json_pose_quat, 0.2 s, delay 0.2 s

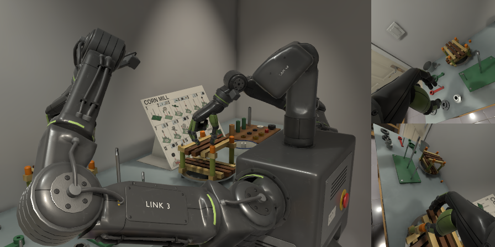R 419 -236 168, -1 0 -100, 78 63 -1, 32, tips 14 23 125, 24 70 125, 6 71 126, -10 41 66, -22 39 60. L 384 293 308, 0 0 -100, -100 -10 0, 32, tips 15 -23 124, 24 -71 125, 7 -70 125, -10 -40 66, -21 -39 60. Base. Camera -232 742 545, 58 -77 -26, -80 -59 -2
{"right": {"position": [0.419, -0.236, 0.168], "rotation": [0.005, -0.430, -0.903, 0.003], "gripper": 0.032, "thumb": [0.014, 0.023, 0.125], "index": [0.024, 0.070, 0.125], "middle": [0.006, 0.071, 0.126], "ring": [-0.010, 0.041, 0.066], "little": [-0.022, 0.039, 0.060]}, "left": {"position": [0.384, 0.293, 0.308], "rotation": [0.000, -0.740, 0.672, 0.003], "gripper": 0.032, "thumb": [0.015, -0.023, 0.124], "index": [0.024, -0.071, 0.125], "middle": [0.007, -0.070, 0.125], "ring": [-0.010, -0.040, 0.066], "little": [-0.021, -0.039, 0.060]}, "base": [0.000, 0.000, 0.000]}

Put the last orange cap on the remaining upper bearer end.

{"right": {"position": [0.436, -0.239, 0.195], "rotation": [0.004, -0.426, -0.905, 0.001], "thumb": [0.014, 0.023, 0.124], "little": [-0.021, 0.039, 0.060]}, "left": {"position": [0.383, 0.293, 0.308], "middle": [0.006, -0.070, 0.125], "little": [-0.021, -0.039, 0.059]}}
